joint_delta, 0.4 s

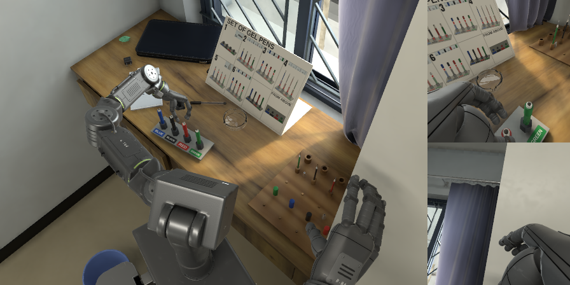R joints 55 143 14 123 -5 21 -154, 235 -120 1640, 53 74 -42, 65 -3 76, 81, tips 13 -10 103, 18 89 104, 3 90 105, -11 90 102, -24 88 86. L joints 98 107 -116 68 133 -70 -39, 273 616 1028, -18 -48 -86, -98 -1 21, 23, tips 13 -21 105, 20 -57 106, 5 -57 105, -9 -34 55, -18 -33 50. Torso joints 842. Base. Camera 5 -276 2165, 22 53 -82, 87 -49 -8

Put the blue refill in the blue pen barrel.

Rt500500500 L500500500500500500500522t500524500i497475500m499519474r500500500l500500500 B500500500
